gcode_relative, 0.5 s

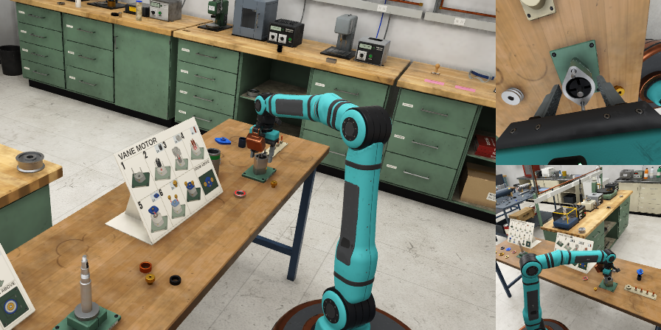R 461 -498 78, 0 0 -100, -97 26 0, 68. Camera 267 1308 924, 12 -89 -44, -98 -18 11

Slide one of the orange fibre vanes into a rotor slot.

G91 G1 X-0.8 Y-5.8 Z58.7 A0.0 B0.0 C0.0 S27.5
